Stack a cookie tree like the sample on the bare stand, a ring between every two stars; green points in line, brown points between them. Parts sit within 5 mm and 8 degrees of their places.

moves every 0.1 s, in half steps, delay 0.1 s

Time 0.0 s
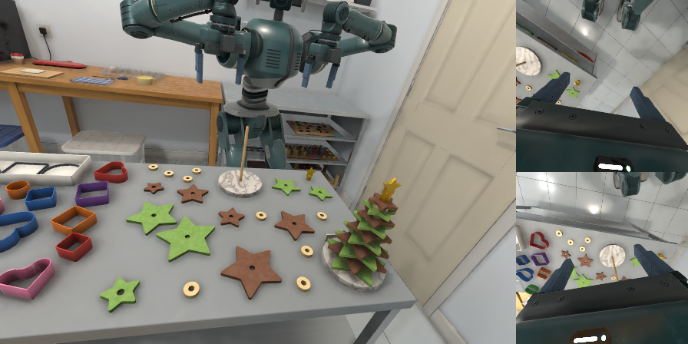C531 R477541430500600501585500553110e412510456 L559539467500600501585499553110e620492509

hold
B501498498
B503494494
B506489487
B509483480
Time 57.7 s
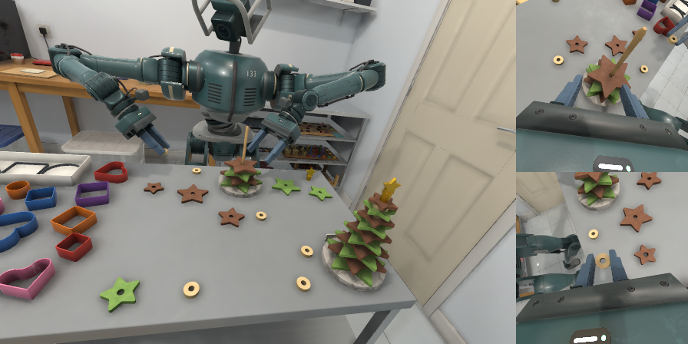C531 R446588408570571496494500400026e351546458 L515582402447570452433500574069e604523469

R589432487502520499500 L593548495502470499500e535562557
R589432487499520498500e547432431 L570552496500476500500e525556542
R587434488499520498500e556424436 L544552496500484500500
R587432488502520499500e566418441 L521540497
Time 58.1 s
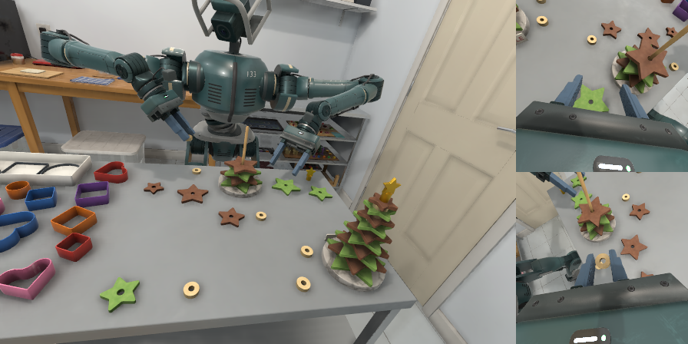C531 R465574404569571486480500402026e359535444 L533591402458571443419500559069e612536481

R589434487502520499500e574418448 L507528499
R590436486500520497500e580420455 L502516499
R589440487499518498500e585422464 L500510500
R587454488500516500500e587432470
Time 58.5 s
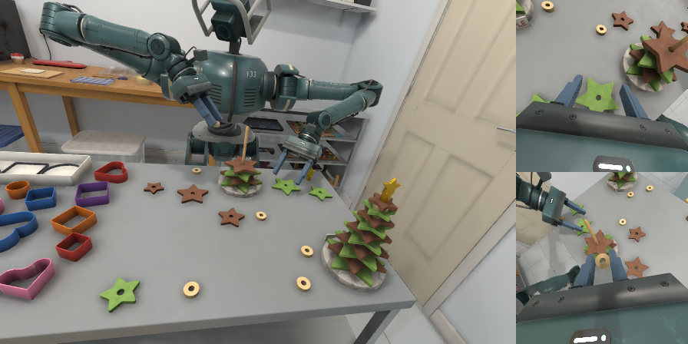C531 R483560402566571476466500406026e374518432 L536598402460571442417500556069e612539481

R582470491500512500500e583446477
R559490492502508499500e559468483
R535502494
R516510497
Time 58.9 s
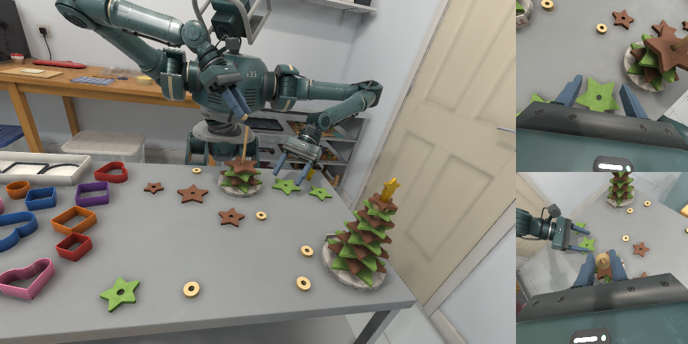C531 R499553399564571470458500409026e391506427 L536598402460571442417500556069e612539481

R507510499
R503508500
hold
hold
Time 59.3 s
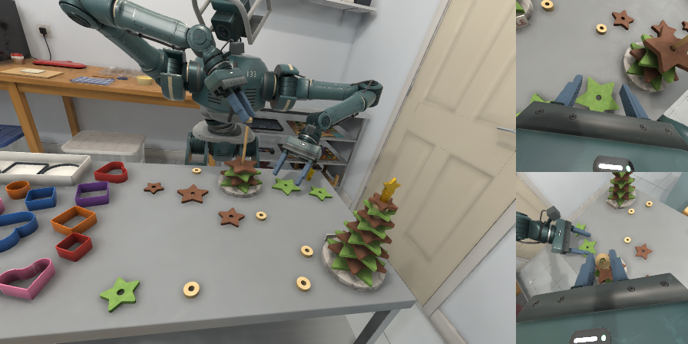C531 R502555399564571470458500409026e393506426 L536598402460571442417500556069e612539481

hold
R501506502 L497514500
R504510502 L497526500500498500500
R504514502 L497530500
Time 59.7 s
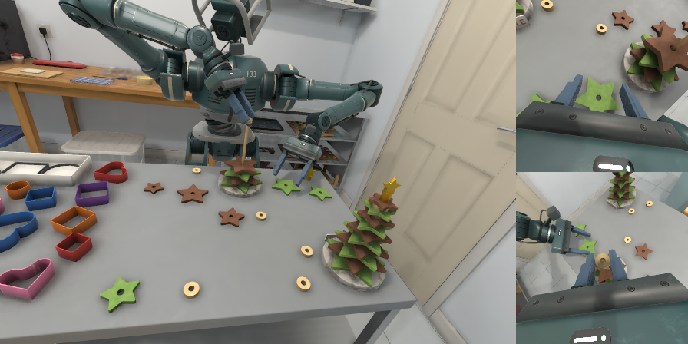C531 R502555399564571470458500409026e394506426 L536599402460571442417500556069e612540481

R503516500 L500526500
R500522500 L500520500
R500528500 L500514500500500500497
R500542500
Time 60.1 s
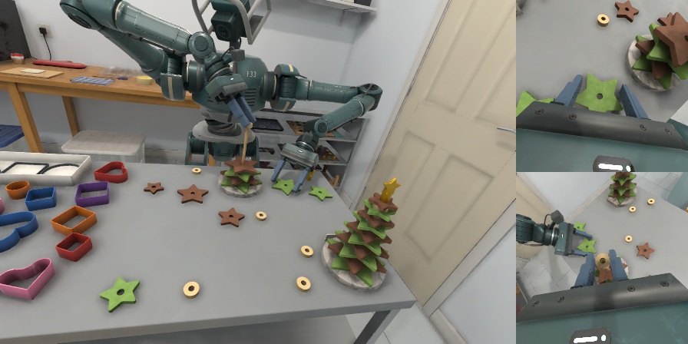C531 R502559399564571470458500409026e394506425 L536605402461571441417500556069e612542479

R500556500 L500502500500500500497
R500574500 L500500500500500500497
R500584500e516526476 L500500500500500500497
R500584500e515534471 L500500500500500500497
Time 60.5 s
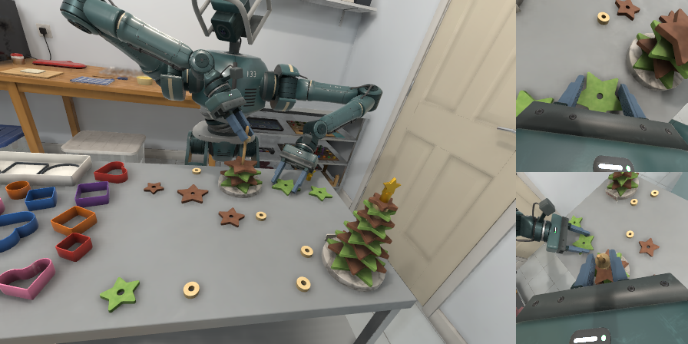C531 R502570399564571470458500409026e396510422 L536606402461571441417500556063e612543479

R498574501e512542471 L500500500500500500497
R498554501e506536479 L500500500500500500497
R500532500500500500510 L500500500500500500497
R500512500 L500500500500500500497
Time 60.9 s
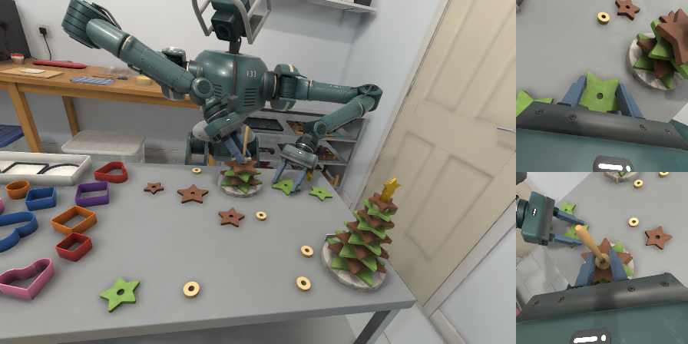C531 R502585399564571470458500409026e398517416 L536606402461571441417500556057e612543479

L500500500500500500497
R499502498
L500500500500500500497
hold
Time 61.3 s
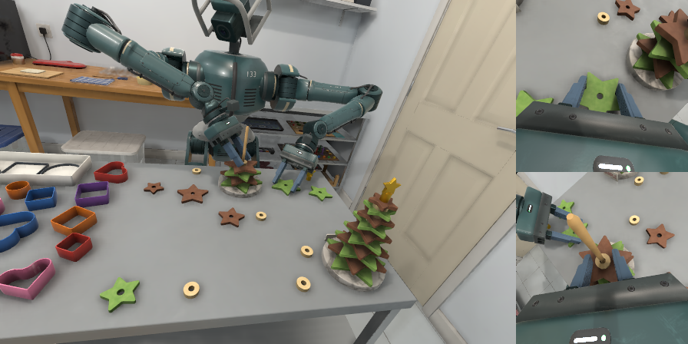C531 R502587399564571470458500409036e399518416 L536606402461571441417500556054e612543479

hold
R484484506 L499476498
R463468516498498501504 L496448498
R438462526498486501500e432468553 L486420499500496500500e498464501
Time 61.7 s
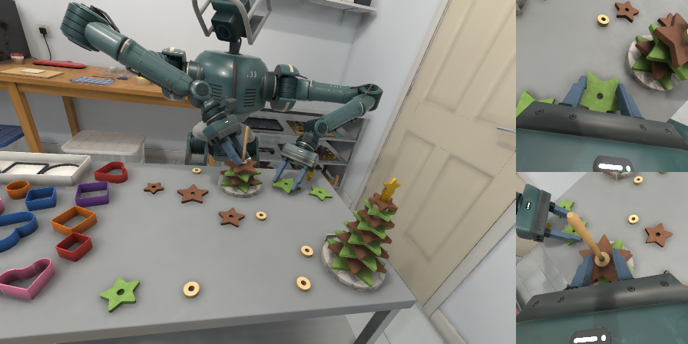C531 R500585400564571470458500409036e397518416 L535602401460571441417500556054e612542479

R421472531498474501500e412478567 L477408498500492500500e492456491
R411494528499468498500e394524561 L469404495500490500500e484452482
R413518527500466500500e390574549 L465406496500488500500
R414540526500464500500e403598546 L462408493500486500500
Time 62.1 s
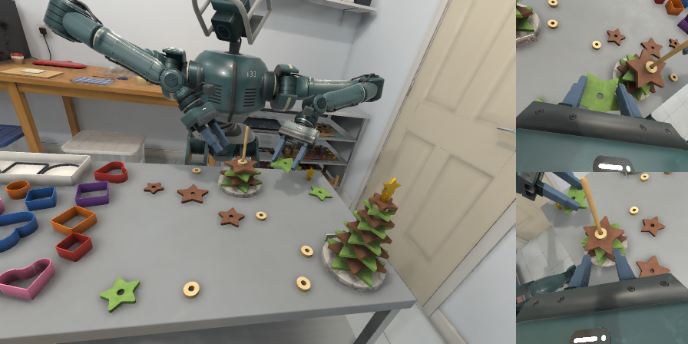C531 R484581406569571482475500403040e380516428 L530584401464571439414500551054e611534478

R420552526500462500500 L459406493500486500500
R437556519500470500500 L455408494500486500500
R459556511498478501500 L448410492500488500500
R481544506498486501500 L438422489500488500500e444430459
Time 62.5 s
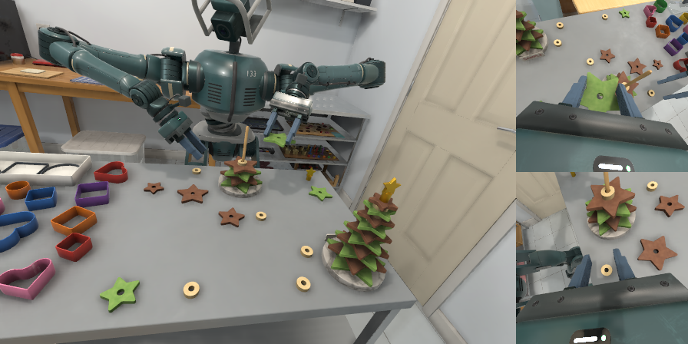C531 R469592411571570498497500400040e363534438 L522564399471571436409500542054e604522472

R493530501 L429434487500488500500e433428455
R499518498 L426460487500490500500e429442453
R500512500 L430486489500492500500
L451504492
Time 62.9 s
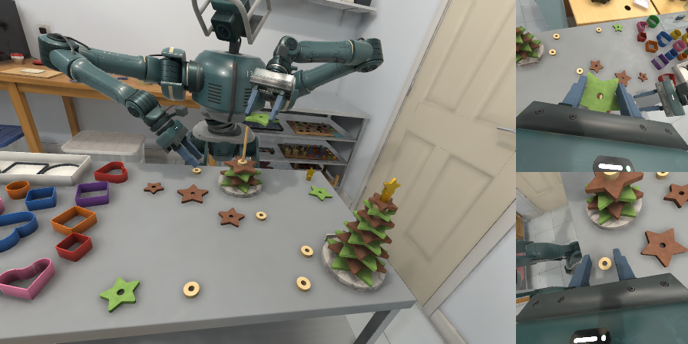C531 R468598412571570501502500400040e362538438 L507553397476571434406500534054e591508462

L469508495498498501500
L486510496
L494510500
L499506498
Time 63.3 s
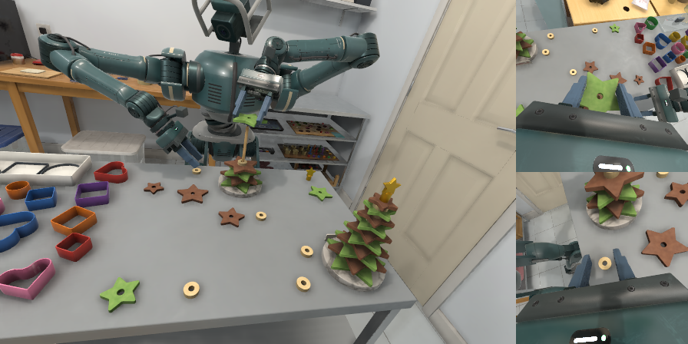C531 R468598412571571501502500400040e362539438 L501554395477571433405500532054e584505457

L500504500
hold
hold
hold
R502514499 L499506498
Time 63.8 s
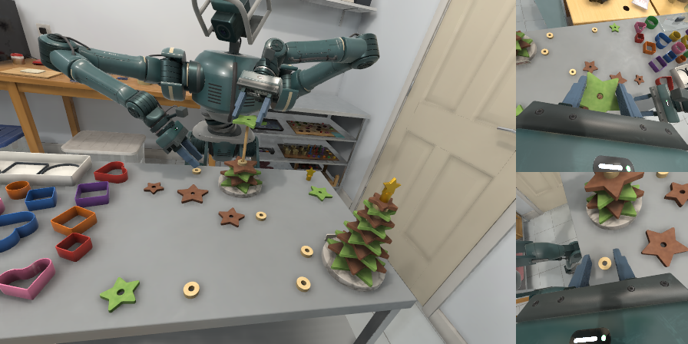C531 R468598412571571501502500400040e362539438 L501555395477571433405500533054e584506456

R503526500e503514492 L499510498
R500532500e502518493 L499516498
R500528500 L500516500
R500520500 L500522500
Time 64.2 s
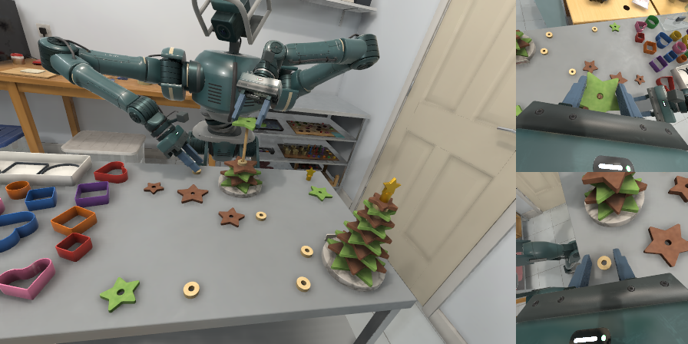C531 R468602412571571501502500400040e362541436 L501557395477570433405500533054e584506456

R500514500500500500497 L500526500
L500538500
R500502500500500500497 L500552500e497516484
R500500500 L500568500e495522478
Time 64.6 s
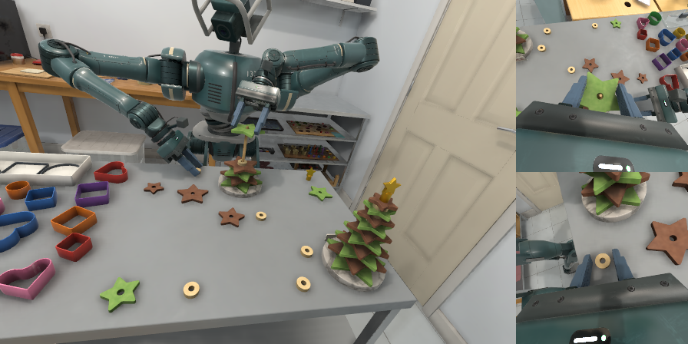C531 R468606412571571501502500400037e363542436 L501562395477570433405500533054e584508453

R500500500500500500497 L500574500e495530473
L500576500e495538470
R500500500500500500497 L500568500e494538471
L498550501e495528478
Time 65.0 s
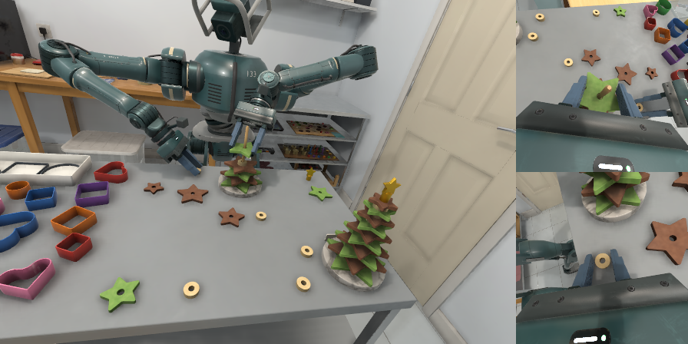C531 R468606412571571501502500400031e363542436 L501577395477570433405500533054e583514448

R500500500500500500497 L500528500500500500510
L501514502
R500500500500500500497
hold
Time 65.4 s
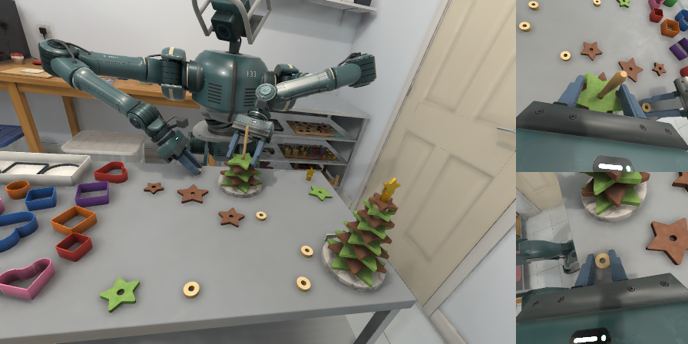C531 R468605412571571501502500400025e363542436 L501585395477570433405500533064e582519445

hold
hold
R503472500 L506484513
R506442498500504500500 L515466530500502500500
R520416493500510500500 L537450540500508500500
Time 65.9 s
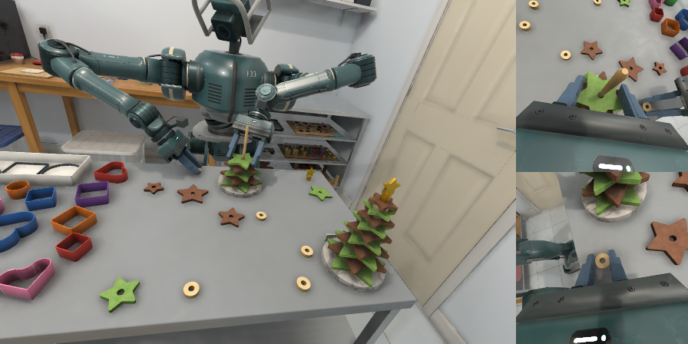C531 R468604412571571501502500400025e363541436 L501584396477571433405500533064e583518446

R536404487500518500500 L558450537500516500500e574486590
R549398484500522500500 L578464515500520500500
R553398481500526500500e538424480 L589480490500520500500
R554402480502526499500e545422482 L583494458500520500500
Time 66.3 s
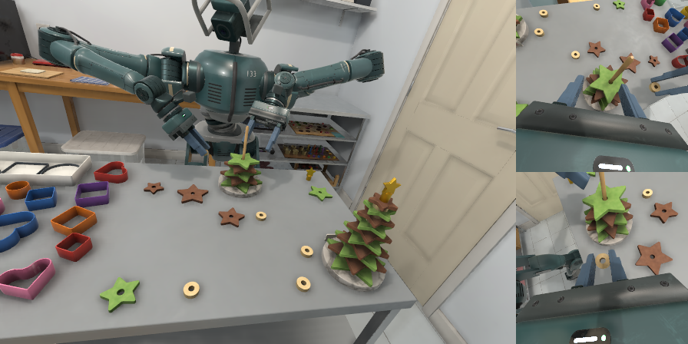C531 R474584409570571493490500400025e365532435 L512575403471570435409500542064e597516462

R556402479502526499500e551420486 L570496437500522500500
R557404478502526499500 L549498424499520498500
R560410478500526500500 L531500426499514498500
R566428478500524500500 L514500443499508498500
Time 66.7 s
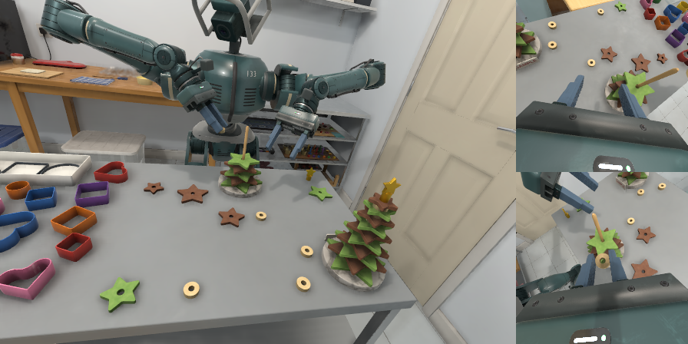C531 R486564404568571480472500404025e376516431 L527574391461570441416499554064e605523472

R567450477500520500500 L507498462
R555478482500512500500 L503500482
R536500487499506498500
R518510493e521490497
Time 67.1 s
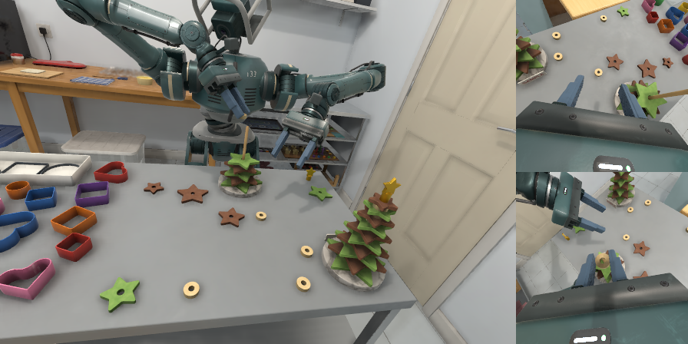C531 R499553400564571471458500409025e391504429 L529574383459571442418500557064e603524468

R506510498
R503506500
R501504502
hold
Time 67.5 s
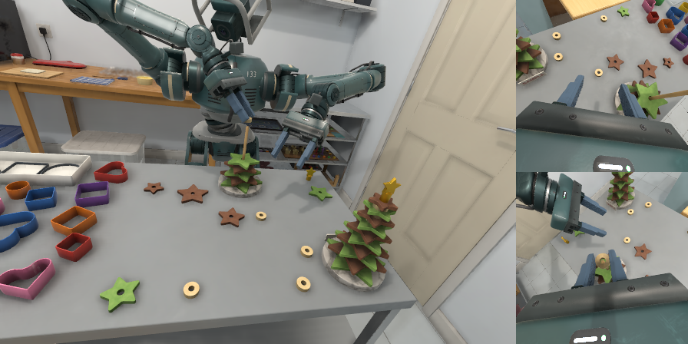C531 R501555399564571470458499409025e394502428 L529574383459570442418500557064e603524468

hold
hold
R503506500
R507510502
R507514502
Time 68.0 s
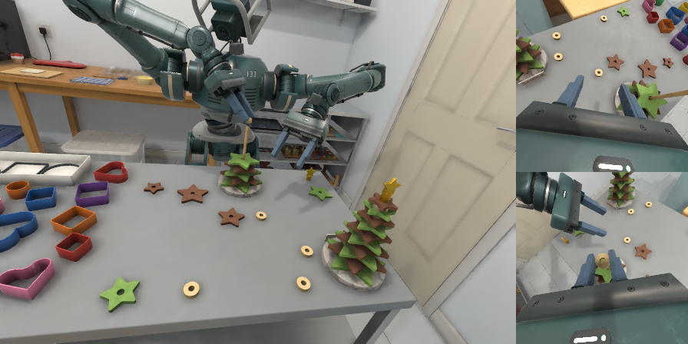C531 R502555399564570470458500409025e394502428 L529574383459570442418500557064e603524468

R503516500
R500522500
R500526500
R500536500503500500500
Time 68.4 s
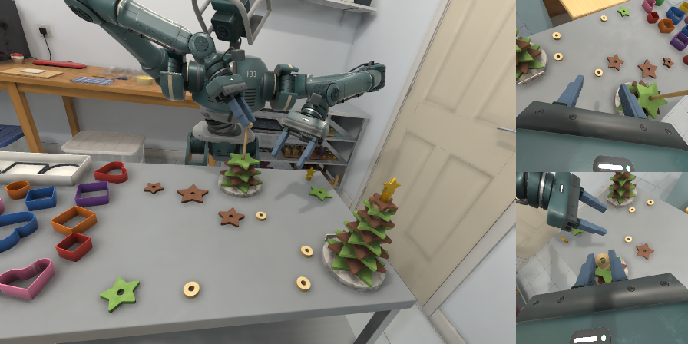C531 R502559399564570470458499409025e396503427 L529574383459570442418500557064e603524468

R500548500
R500562500500500500500
R500570500e518512482
R500570500
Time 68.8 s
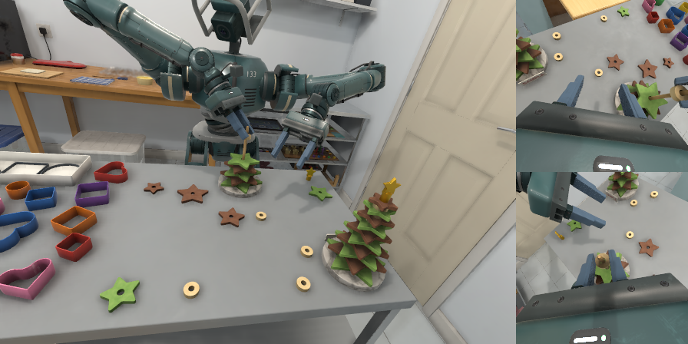C531 R503568399564571470458500409025e397505424 L529574383459570442418500557064e603524468

R500562500
R498546501
R498528501500500500510
R500512500
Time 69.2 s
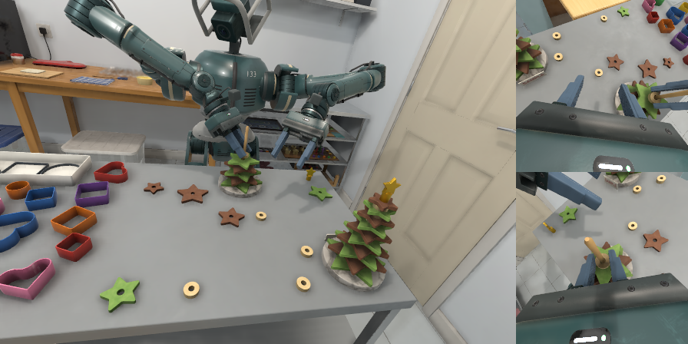C531 R502581399564571470458500409025e400511419 L529574383459570442418500557064e603524468

hold
hold
hold
hold
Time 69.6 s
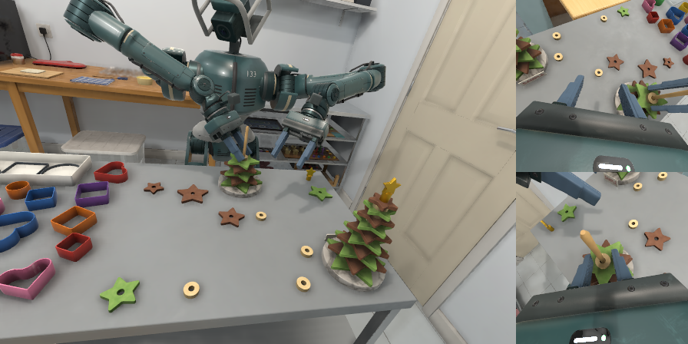C531 R502583400564571470458500409035e400512419 L529574383459570442418500557064e603524468

R481482506e484480519 L489514483500504500497
R500506503 L500500500500500500500
R504508499 L506494508500498500497
hold
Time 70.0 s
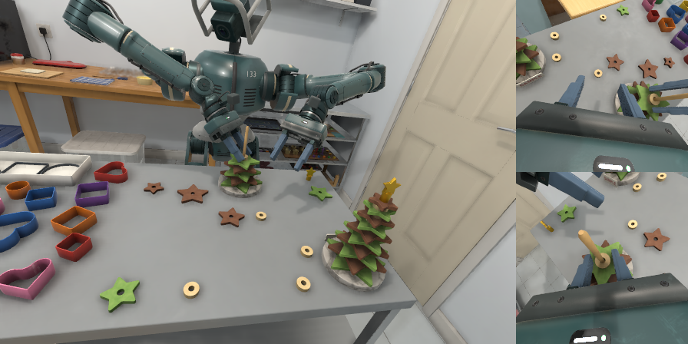C531 R503583399564570470458500409035e399512418 L529574382459571442418500557058e603524466

L500500500500500500497
hold
L500500500500500500497
hold
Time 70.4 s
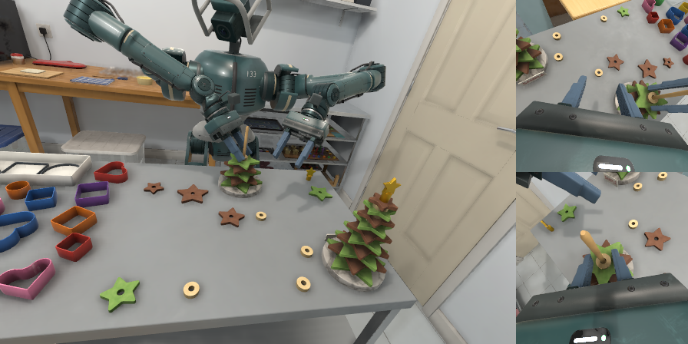C531 R503583400564571470458500409035e400512418 L529574383459570442418500557052e603524468

L500500500500500500497
L500500500
L500500500500500500497
hold
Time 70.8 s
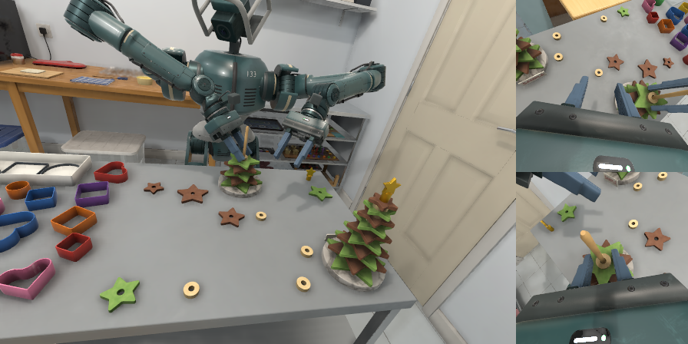C531 R503583400564571470458500409035e400512418 L529574383459570442418500557046e603524468

L499500498500500500497
R498494501 L491510489500502500500
R496488501 L481524474500508500497
R484476506 L471538457500518500500
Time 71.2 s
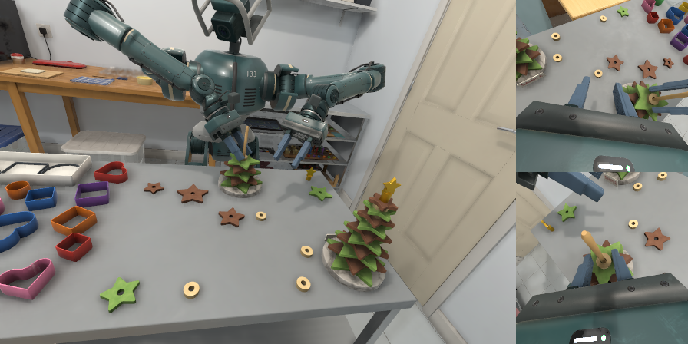C531 R502582400564571470458500409035e400512419 L528575381459570442419500558040e603524467

R467468510500500500529 L463548447500528500500
R442472502500508500500e442486539 L462556446500534500500
R418488484500516500500e423508539 L463558447500534500500
R412512462500522500500e419544525 L472558458500530500500
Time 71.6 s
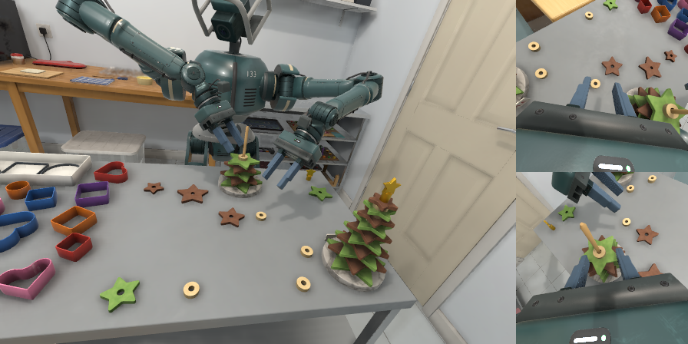C531 R493577400563571468454500411053e392509424 L521586371448571452432500574040e597531455

R416534445500524500500e429564513 L478556471500524500500
R426550437500526500500e443574504 L489544483499514498500
R430558436500526500500 L496530493499506498500
R443562449500522500500 L500516500
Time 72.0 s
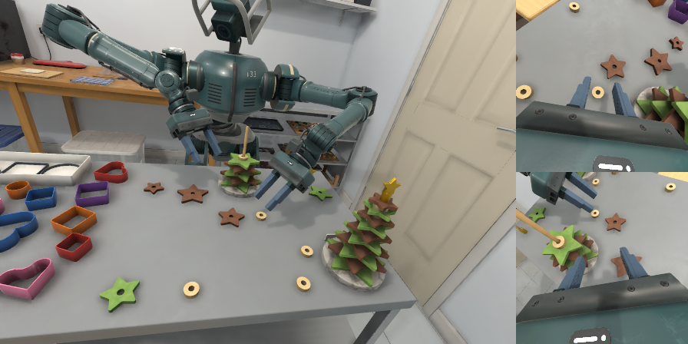C531 R476584389557570457439500420064e377520428 L517596365442571461444500583040e592542446

R460562463501518502500e482556494 L501512502
R477550480e489550493
R489536491500504500500e493534495
R497520497e497514497
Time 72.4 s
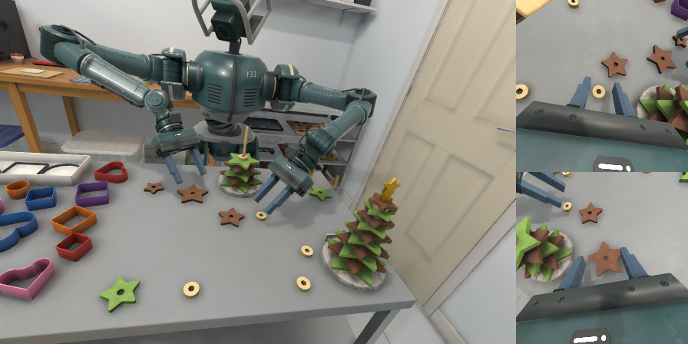C531 R469596382552571452432500427064e372532427 L517598365442571461444500583040e592543446

R500512500
R501506502
hold
hold
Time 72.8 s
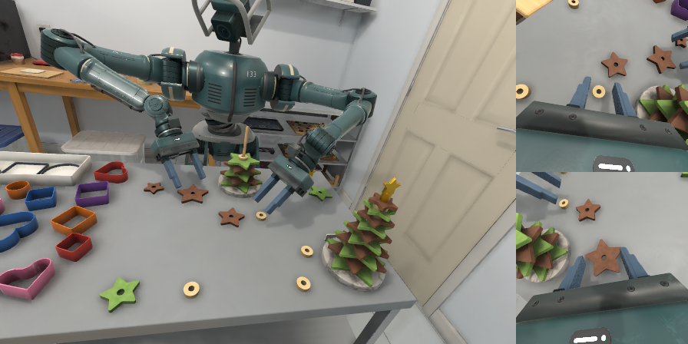C531 R469598382552571452431500427064e372534427 L517598365442571461444500583040e592543446

R500516500
R500530500
R500534500500502500500
R500528500500502500497
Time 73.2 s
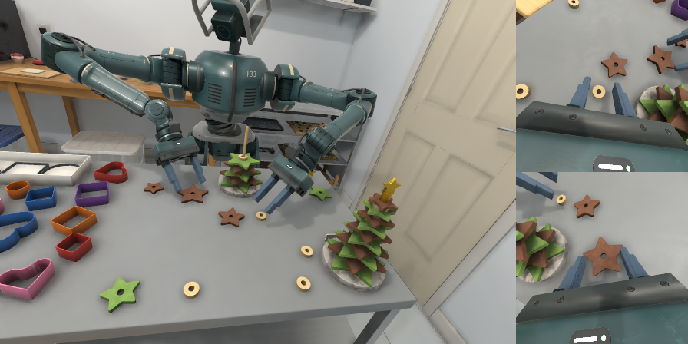C531 R469602382552571452431500427064e372536426 L517598365442571461444500583040e592543446

R500518500
R500510500500500500497
hold
R499502498500500500497
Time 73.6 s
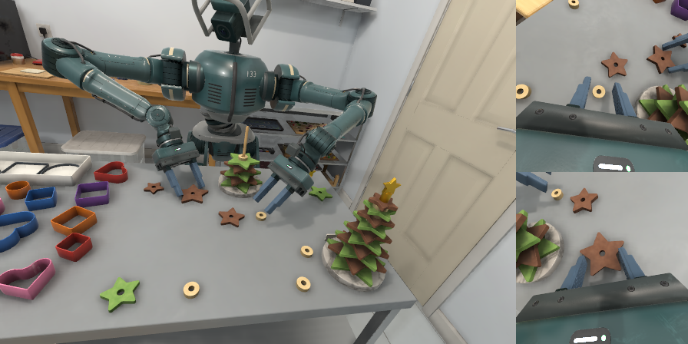C531 R469605382551571451431500428058e373539425 L517598365442571461444500583040e592543446

R499500498
R500500500500500500497
hold
R500500500500500500497
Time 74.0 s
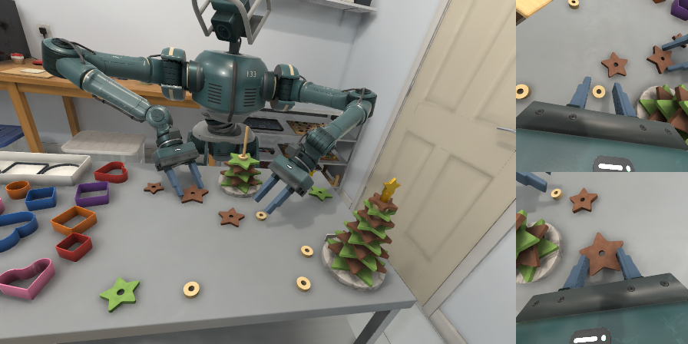C531 R469605382551571451431500428052e373539425 L517598365442571461444500583040e592543446

hold
R500500500500500500497
hold
R500496500
R501476502500500500497e503478503
R503450503
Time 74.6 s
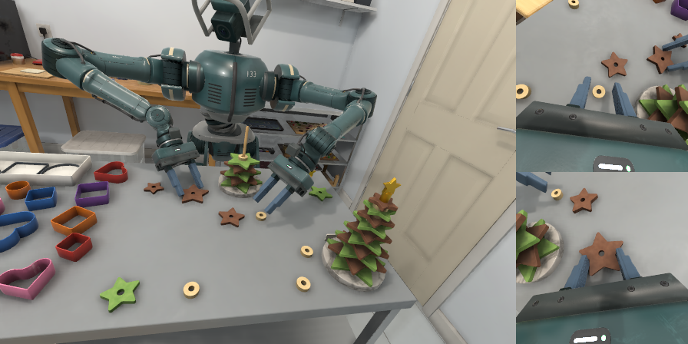C531 R469605382551571451431500428050e373539425 L517598365442571461444500583040e592543446

R512424508500498500500
R520408514500496500500
R527402519500494500500e510440512
R531402521500494500500
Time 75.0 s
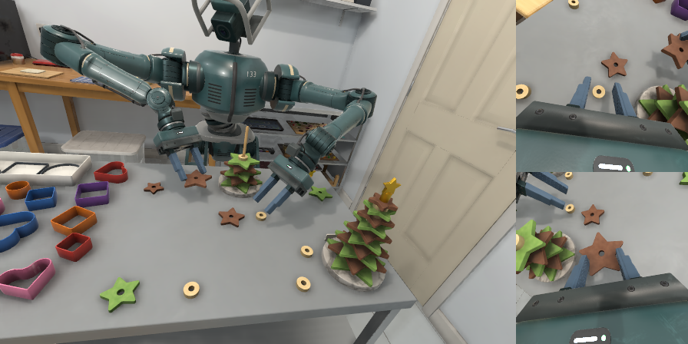C531 R471591384552571452432500427050e373531427 L517598365442571461444500583040e592543446

R534402524500494500500
R535406525500494500500
R539408527500494500500e525446508
R544410530500494500500e532444507
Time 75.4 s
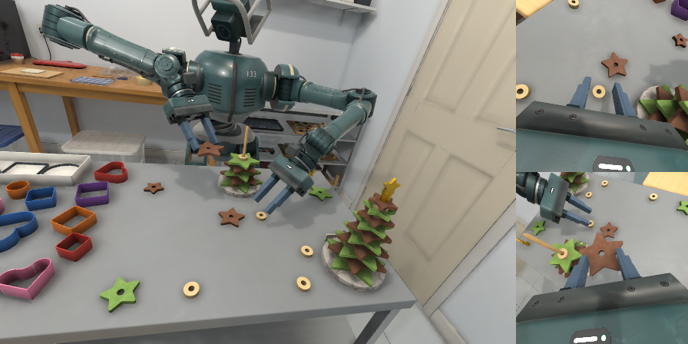C531 R478571389554571454435500424050e376519429 L517598365442571461444500583040e592543446

R554420535500494500500e539446503
R561436540500494500500
R562462539500496500500
R557488536500496500500
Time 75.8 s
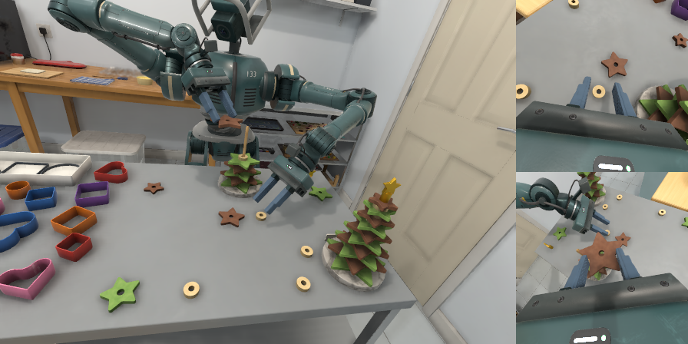C531 R488554396555571456438500421050e384508430 L517598365442571461444500583040e592543446

R542504525
R524510513
R512510505
R504510502
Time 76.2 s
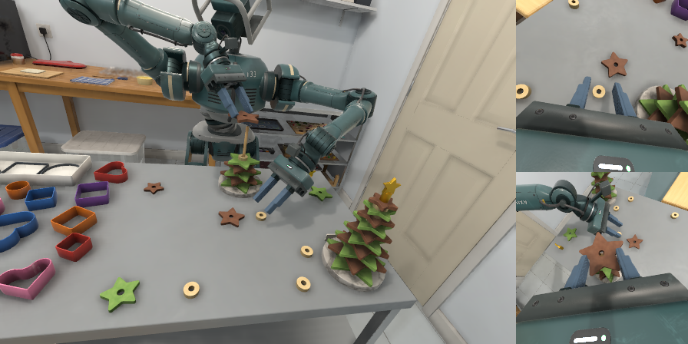C531 R497553401556571457439500420050e393504428 L517598365442571461444500583040e592543446

R502506499
hold
hold
R500500500
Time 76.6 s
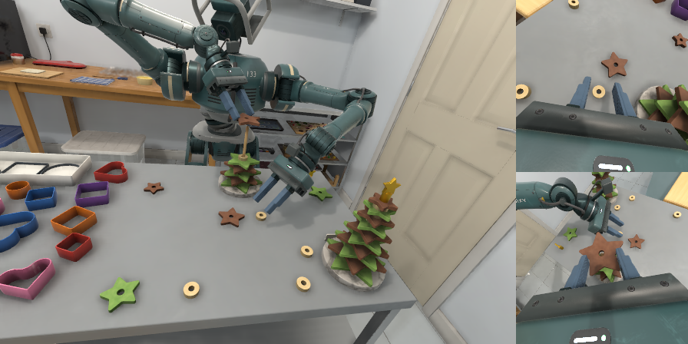C531 R498555401556571457439500420050e394504427 L517598365442571461444500583040e592543446

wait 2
R506506500 L500516500
R510512499 L502530499
R509516498 L502536499
R503516497e506500498 L500530500500500500497
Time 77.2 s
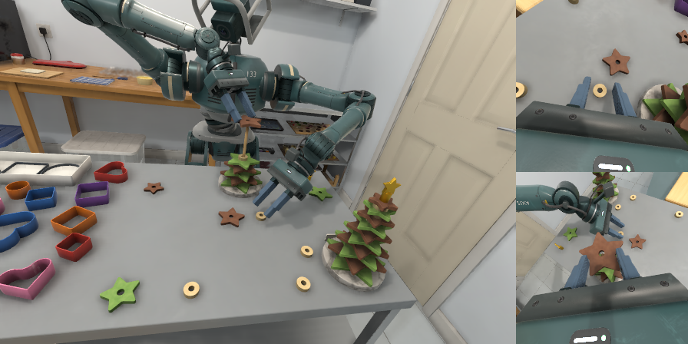C531 R499556401556571457439500420050e395504426 L517602365442571461444500583040e592545446

R500520500e503500497 L498520501
R498526501e503504495 L500510500500500500497
R500546500e505514485
R500566500e509524477 L500500500500500500497
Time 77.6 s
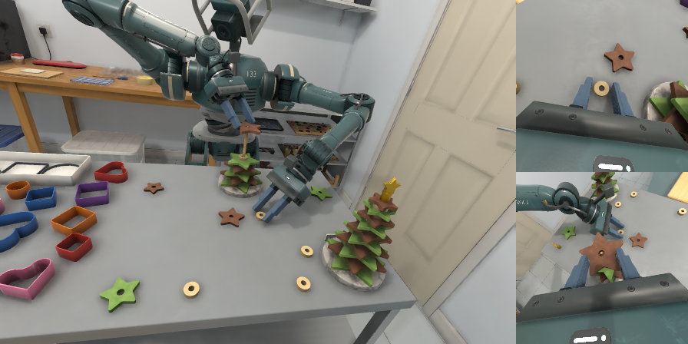C531 R499561401556571457439500420050e396505425 L517606365442571461444500583035e592547445

R500582500e515536469
R500584500e515542466 L500500500500500500497
R500562500e509534474
R498536501500500500510e505520485 L500500500500500500497
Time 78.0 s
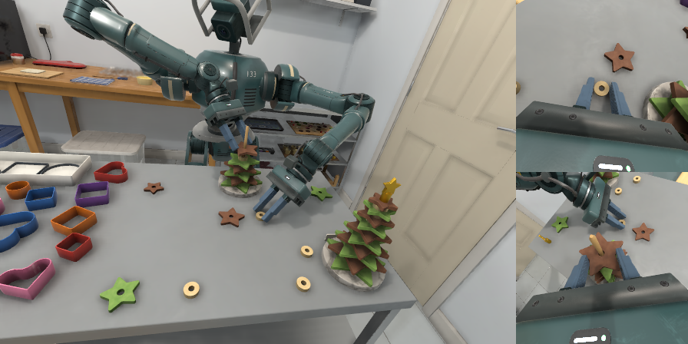C531 R500577401556571457440500420050e399511419 L517605365442571461444500583029e592547445

R498514501
L498500501500500500497
hold
hold
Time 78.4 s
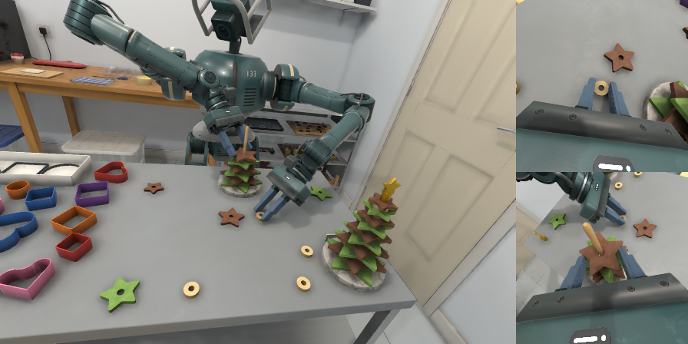C531 R499580401556571457440500420060e399514417 L517605365442571460444500583025e592547445

hold
R484482509 L500478500
R468464512500500500497 L498450504
R453458488500504500500 L493422516498502501500
R447470450500510500497e445496534 L488414532
